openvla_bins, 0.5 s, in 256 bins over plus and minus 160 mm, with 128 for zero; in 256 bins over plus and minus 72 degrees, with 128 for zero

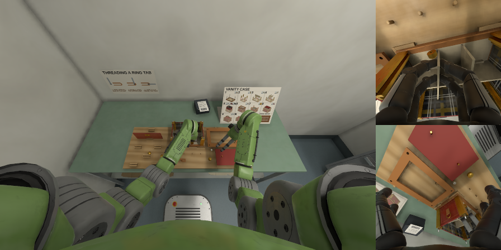R 258 89 802, -12 45 89, -71 58 -39, 126, tips 19 -93 133, 18 93 134, -18 93 134, -18 -92 134. L 23 94 908, 5 33 94, -97 -21 12, 0, tips 19 6 146, 18 -7 146, -18 -6 146, -18 7 146. Base. Head 0 56. Camera 879, 0 -56 -83

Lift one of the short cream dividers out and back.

128 128 128 128 128 128 255 128 128 128 128 128 128 128 128 128 128 128 128 128 122 119 128 128 128 0 128 128 128 128 128 128 128 128 128 128 128 128 128 128 128 128 128
